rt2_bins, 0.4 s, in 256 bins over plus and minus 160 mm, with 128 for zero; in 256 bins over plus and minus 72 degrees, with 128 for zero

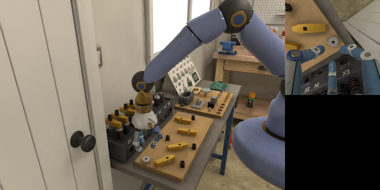R 500 250 94, 0 -1 -100, 90 43 0, 37, tips 0 -26 146, 23 13 146, -23 13 147. Base. Camera 141 823 594, 49 -77 -40, -85 -52 -3

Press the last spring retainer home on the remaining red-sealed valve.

0 128 130 126 128 128 128 189 128 128 128 128 128 128 128 128 128 128 128 128
